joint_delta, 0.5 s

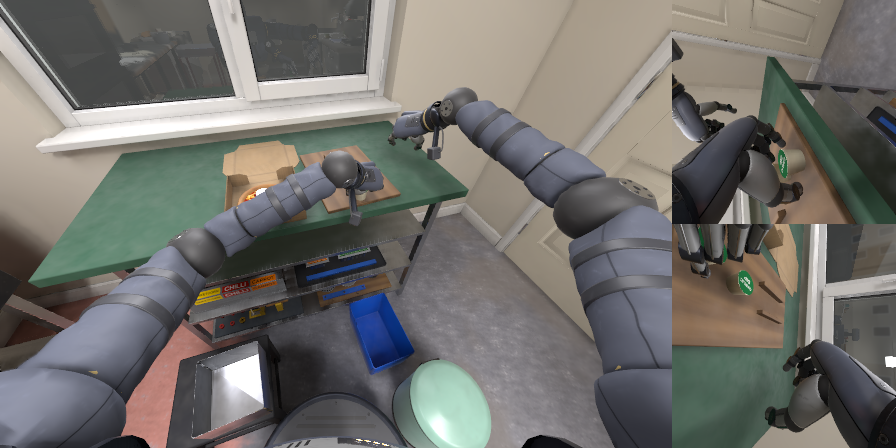R joints 89 30 -78 55 84 -47 -57, 799 -216 112, 59 -26 -77, 40 92 0, 37, tips 15 11 124, 15 83 126, 6 43 74, -10 40 66, -21 39 59. L joints 67 8 -64 82 36 -63 -20, 660 -74 38, 62 19 -77, -29 96 0, 36, tips 15 -11 124, 16 -82 125, 6 -43 74, -10 -40 66, -21 -39 60. Torso joints 581. Base. Head 0 46. Camera 131 0 444, 70 0 -72, 0 -100 0

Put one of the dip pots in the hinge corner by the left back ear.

R500500500500500500500501t499500500i500500500m500500500r500500499l500500500 L500500500500500500500483t500488499i500513499m500500499r500500499l500500499 B500500500
